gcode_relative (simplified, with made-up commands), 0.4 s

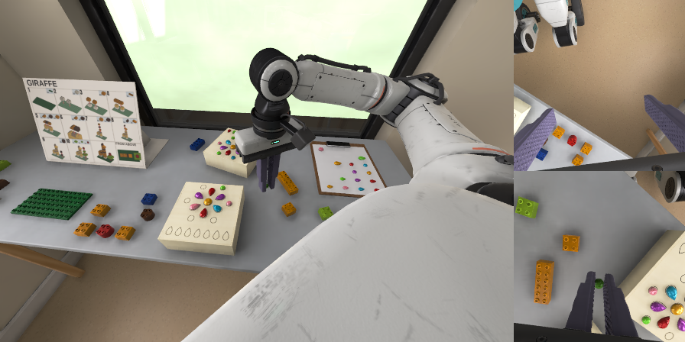R 345 -241 126, 0 -1 -100, 23 97 -1, 13. L 344 289 299, 0 0 -100, 0 100 0, 128. Base. Head -37 46. Camera 134 -49 469, 55 -42 -72, -61 -80 0

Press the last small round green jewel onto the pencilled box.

T1 G91 G1 X17.5 Y108.4 Z-7.1 A-0.1 B-0.1 C0.5 S0.0
